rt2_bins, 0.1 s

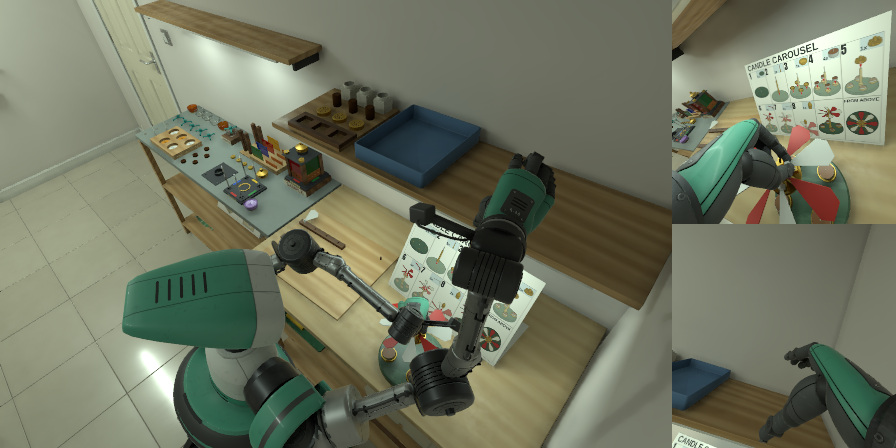R 465 -303 711, 63 44 -64, 73 -5 68, 96, tips 15 -12 123, 21 106 124, 4 106 125, -13 107 122, -28 104 102. L 448 -207 204, 14 -10 -98, -79 -62 -5, 0, tips 15 -38 124, 17 -53 125, 6 -44 66, -10 -41 59, -22 -40 54. Base. Camera -23 -514 1133, 43 58 -70, 75 -66 -9

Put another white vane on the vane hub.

0 128 128 128 128 128 128 0 128 128 128 128 128 128 128 128 128 128 128 128 128 128 128 128 128 127 128 128 126 255 128 128 128 128 128 128 128 128 128 128 128 128 128 128 128 128 128 128
